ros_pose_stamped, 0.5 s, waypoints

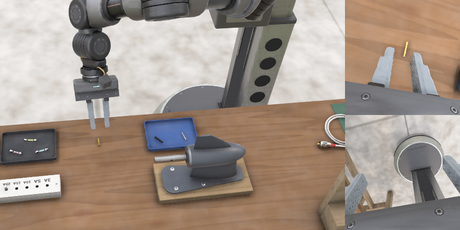R 450 82 311, 0 0 -100, 0 -100 0, 110. L 512 485 56, -3 52 -86, 100 5 -1, 26. Camera 542 1320 1070, -17 -63 -76, -98 17 8
right_pose: {position: {x: 0.4498, y: 0.0823, z: 0.3110}, orientation: {x: 1.000, y: 0.000, z: 0.000, w: 0.001}}
right_gripper: {position: 0.1100}
left_pose: {position: {x: 0.5122, y: 0.4853, z: 0.0556}, orientation: {x: -0.663, y: -0.698, z: -0.183, w: 0.197}}
left_gripper: {position: 0.0256}

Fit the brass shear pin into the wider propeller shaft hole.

right_pose: {position: {x: 0.4496, y: 0.0824, z: 0.3110}, orientation: {x: 1.000, y: 0.000, z: 0.000, w: 0.001}}
left_pose: {position: {x: 0.5119, y: 0.4876, z: 0.0497}, orientation: {x: -0.679, y: -0.678, z: -0.198, w: 0.201}}
